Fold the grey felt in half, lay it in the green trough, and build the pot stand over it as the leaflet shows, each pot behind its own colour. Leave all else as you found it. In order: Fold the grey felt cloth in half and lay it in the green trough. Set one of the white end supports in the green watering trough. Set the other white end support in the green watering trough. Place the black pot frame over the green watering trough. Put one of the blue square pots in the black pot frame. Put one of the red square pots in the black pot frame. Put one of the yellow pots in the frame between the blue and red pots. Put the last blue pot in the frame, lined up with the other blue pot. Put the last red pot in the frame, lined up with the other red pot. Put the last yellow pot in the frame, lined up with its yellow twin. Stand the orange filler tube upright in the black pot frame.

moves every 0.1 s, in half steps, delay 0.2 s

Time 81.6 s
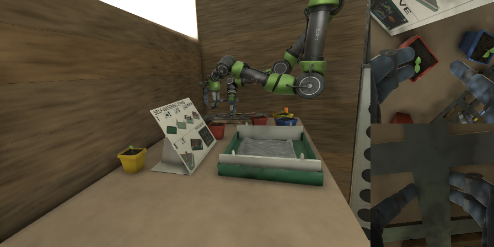C513 R579574613501600501533499594032t500476645i512525646m488525647e650500577 L528538524479594527458466584041t500529645i512472647m488472647e622519458

R563422509494544494500
R561428501497548494500
R559436496498550495500
R554450488502550496500
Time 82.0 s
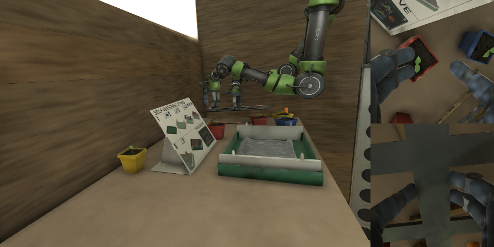C513 R590559615504600495557501582032t500476645i512525646m488525647e661507573 L529538524479594527458466584041t500529645i512472647m488472647e622519458

R550460484504550497500
R546470482505548498500
R543476480507548499500
R543480480507548499500
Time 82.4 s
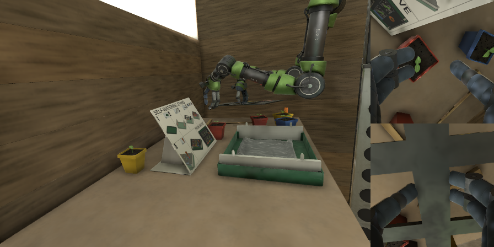C513 R598552614504600495579499562032t500476645i512525646m488525647e670512567 L529538524479594527458466584041t500529645i512472647m488472647e622519458

R541482479504550500500
R543482480504550500500
R541484479504548500500
R540486481504546500500
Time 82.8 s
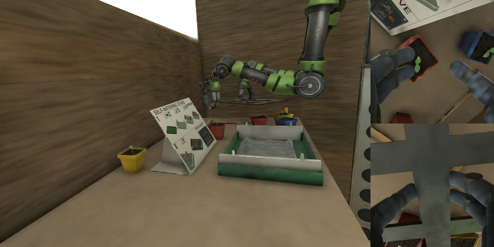C513 R605550611503600497592498540032t500476645i512525646m488525647e677515561 L529538524479594527458466584041t500529645i512472647m488472647e622519458

R537486482504544500500
R534488484504540500500
R530488487504534500500
R524490490502528501500
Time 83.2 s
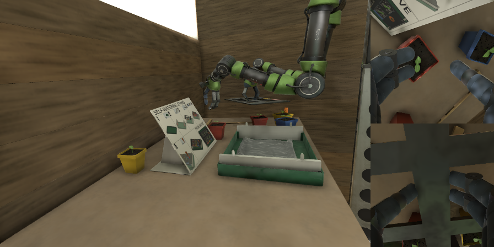C513 R611548608502600499599498513032t500476645i512525646m488525647e684518553 L529538524479594527458466584041t500529645i512472647m488472647e622519458

R518492492502522501500
R513494493500514500500
R509496496501508498500
R505496496
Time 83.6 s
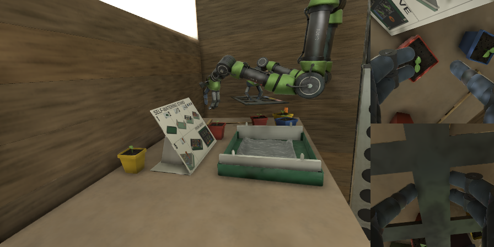C513 R615547606502600500600498496032t500476645i512525646m488525647e690518547 L529538524479594527458466584041t500529645i512472647m488472647e621519458

hold
hold
hold
Rt500521492m500480493
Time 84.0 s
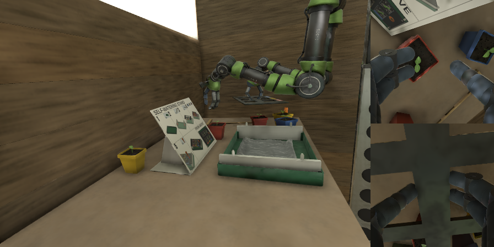C513 R616547606502600500600498494032t500476645i512525646m488525647e690518547 L528538524479594527458466584041t500529645i512472647m488472647e621519458

B499504500
B497510500
B494517500
B491524500
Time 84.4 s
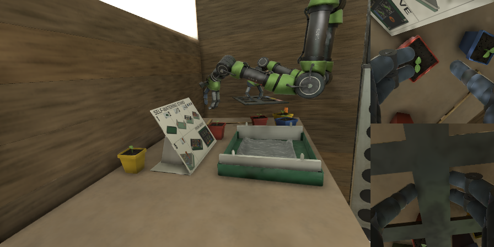C513 R615547605502600500600498495032t500476645i512525646m488525647e689518545 L528538523479594527458467584041t500529645i512472647m488472647e621519456

B488532501
B486539501
R500494496 B484544501
B482549500
